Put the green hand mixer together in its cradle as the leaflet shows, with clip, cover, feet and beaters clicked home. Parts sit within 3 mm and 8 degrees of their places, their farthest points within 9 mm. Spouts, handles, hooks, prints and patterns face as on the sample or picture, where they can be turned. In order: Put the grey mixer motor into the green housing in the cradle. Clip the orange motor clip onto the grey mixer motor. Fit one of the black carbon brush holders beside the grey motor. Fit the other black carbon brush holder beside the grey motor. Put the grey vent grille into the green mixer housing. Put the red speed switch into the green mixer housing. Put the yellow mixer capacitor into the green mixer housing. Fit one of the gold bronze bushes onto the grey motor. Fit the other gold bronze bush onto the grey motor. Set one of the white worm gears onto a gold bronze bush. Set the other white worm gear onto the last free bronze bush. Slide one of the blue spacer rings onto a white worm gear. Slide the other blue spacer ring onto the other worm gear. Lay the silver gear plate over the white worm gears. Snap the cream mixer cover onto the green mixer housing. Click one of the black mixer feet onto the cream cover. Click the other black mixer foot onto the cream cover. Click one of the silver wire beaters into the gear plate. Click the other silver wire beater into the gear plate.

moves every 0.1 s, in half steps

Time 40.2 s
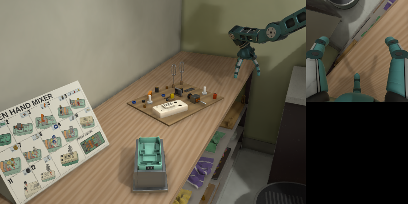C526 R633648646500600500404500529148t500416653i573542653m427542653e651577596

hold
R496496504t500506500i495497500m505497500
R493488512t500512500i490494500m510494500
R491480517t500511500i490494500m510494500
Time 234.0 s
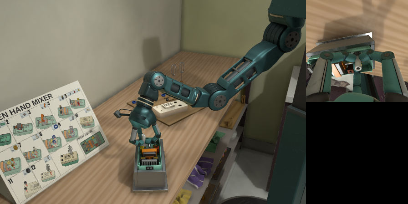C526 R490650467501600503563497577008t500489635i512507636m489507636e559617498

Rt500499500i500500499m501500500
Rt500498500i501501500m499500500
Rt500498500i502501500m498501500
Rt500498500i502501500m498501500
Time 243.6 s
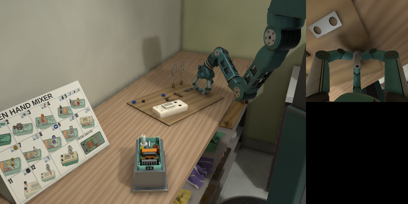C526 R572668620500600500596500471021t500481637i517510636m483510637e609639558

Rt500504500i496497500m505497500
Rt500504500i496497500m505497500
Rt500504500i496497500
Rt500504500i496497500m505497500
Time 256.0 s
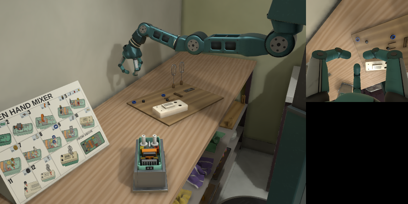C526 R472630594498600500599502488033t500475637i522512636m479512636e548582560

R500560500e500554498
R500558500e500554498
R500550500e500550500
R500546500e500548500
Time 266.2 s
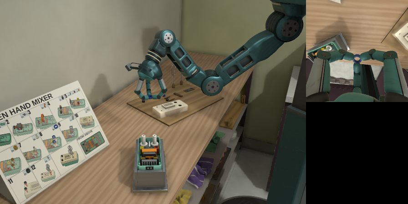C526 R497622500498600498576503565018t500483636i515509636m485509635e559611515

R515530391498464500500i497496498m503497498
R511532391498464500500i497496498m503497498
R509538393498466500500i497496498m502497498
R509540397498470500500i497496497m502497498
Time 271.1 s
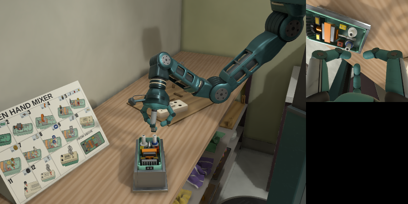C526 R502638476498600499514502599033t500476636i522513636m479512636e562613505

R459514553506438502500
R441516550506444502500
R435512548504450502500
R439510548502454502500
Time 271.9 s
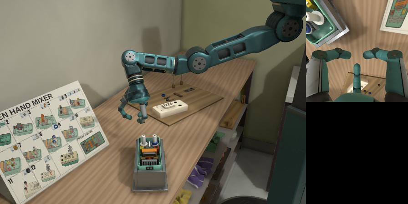C526 R481642499491600500445495584033t500476636i522513636m479512636e543586515

R473514580507452520500
R474516590510452523500
R476514596512450523500
R480514597515448521500
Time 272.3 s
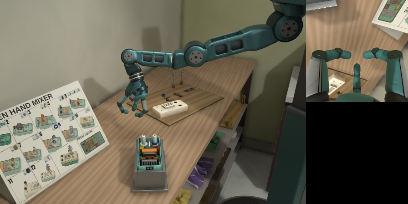C526 R476645518476597501422480559033t500476636i522513636m479512636e542582523

R486512595519446519500
R494514595521444515500
R504512592520444507500
R512510591520442501500
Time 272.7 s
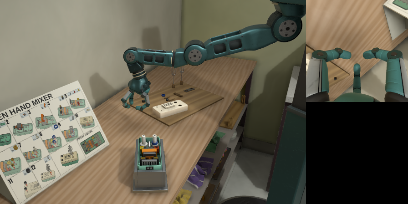C526 R475648538467594502408467521033t500476636i522513636m479512636e543582530

R522508591520442497500
R532508590519442491500
R542506588515444485500
R548504587513446479500
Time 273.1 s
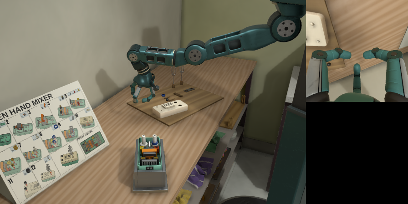C526 R482649557474596501406474478033t500476636i522513636m479512636e544584536

R555506583508448475500
R559504578506448476500
R559506572505448480500
R556508567503450484500
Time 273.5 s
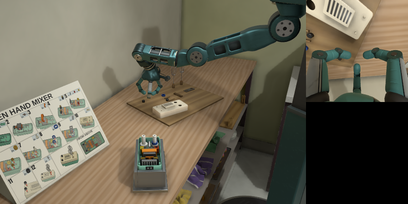C526 R494651573489599498418490444033t500476636i522513636m479512636e548588543

R556510561501450488500
R558510554501450492500
R563508550502448494500
R565506550502446496500
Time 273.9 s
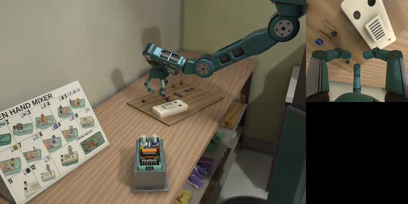C526 R507652584496600496443494418033t500476636i522513636m479512636e557602546

R560504554504442496500
R546504559504438496500
R522508563502434498500
R504510566502432498500
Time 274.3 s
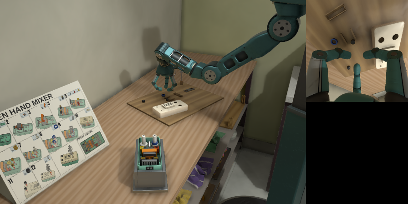C526 R515653595499600496479496402033t500476636i522513636m479512636e567612549

R494510565502432500500
R494512559500432500500
R495512554500432502500
R495512550502436504500
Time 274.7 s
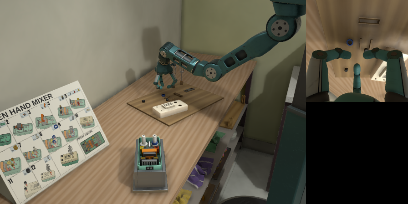C526 R514656609501600497533497406033t500476636i522513636m479512636e570611555

R497520544504446504500
R496530534506460504500
R497536520504478504500
R500534506
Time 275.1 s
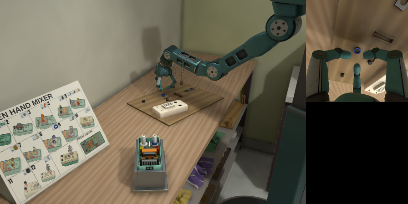C526 R513662615500600500555500416033t500476636i522513636m479512636e573611559

R500522500
hold
hold
hold
R502510498
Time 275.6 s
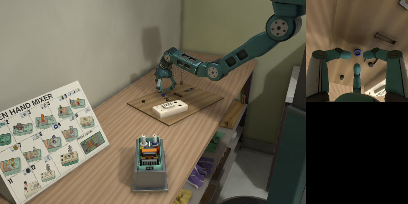C526 R513664615499600500555500416033t500476636i522513636m479512636e574612559

R502520498
R500528498
R500528500
R500528500
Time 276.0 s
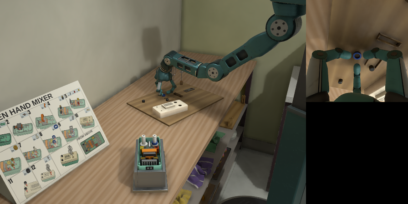C526 R513669615499600500555500416033t500476636i522513636m479512636e574612558

R500524500
hold
R500504500
Rt500504500i498499500m502499500
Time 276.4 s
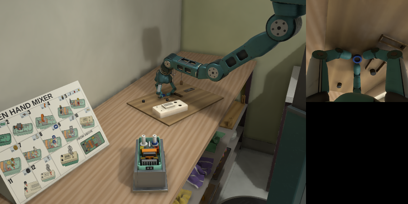C526 R513672615499600500555500416032t500476636i522512636m479512636e574612558

Rt500506501i496498501m504498501
hold
Rt500504500i496498500m504498500
Rt500503500i496498500m504497500
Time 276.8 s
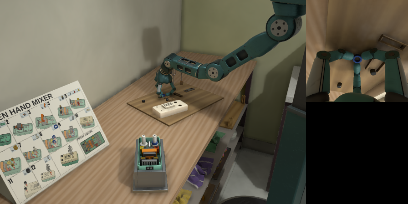C526 R513672615499600500555501416023t500482637i518510636m482510636e574612558

Rt500503500i496498500m504498500
Rt500501500i500500501m500500501
Rt500500499i498499499m502499499
R502502498t500501498i496498497m504498497
R502490498500500498500
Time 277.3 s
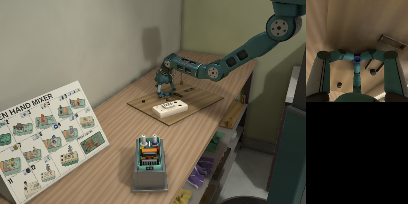C526 R513672615499600500555500416019t500483636i516509636m484509636e574613558

R500476500t500503499i496497498m504497498
R498466502t500503499
R500466500
R500478500
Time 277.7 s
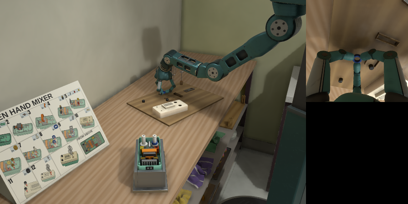C526 R513667615500600500555500416018t500483636i516509636m485509636e574612558

hold
R500500500
hold
R500498500
R500488500
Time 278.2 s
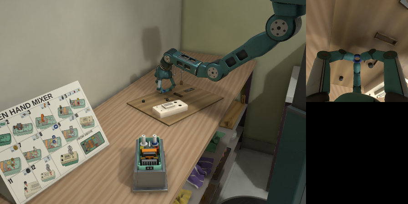C526 R513665615500600500555500416018t500483636i516509636m485509636e574612558

R500478500
R498470496
R495464486500498500500
R485464455500492500500
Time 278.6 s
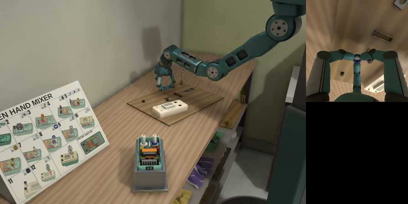C526 R513659614500600500555500416018t500483636i516509636m485509636e573612558

R475466419500484500500
R471470400500482500500
R475472395500482500500
R481474393498480498500
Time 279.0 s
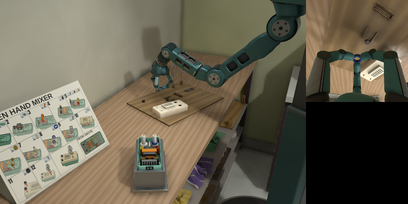C526 R507653595499600501564501424018t500483636i516509636m485509636e573617549

R485476393498480498500
R485476395498480500500
R487478393498478500500
R485476393498478500500
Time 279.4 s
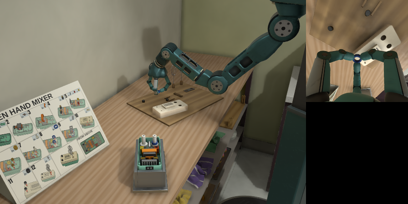C526 R505648576499600500574501432018t500483636i516509636m485509636e572620539

R485478393500478500500
R483478393500478500500
R483480393498478500500i497497498m504497497
R483480393498476500500
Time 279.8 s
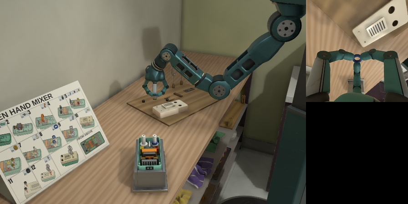C526 R501643550499600500585501447018t500483636i516509636m485509636e571621529

R483482393498476500500i497497498m503497498
R483484393500476500500i497497498m503497498
R485484391500478500500i497497498m503497498
R485484391500478500500i497497498m503497498
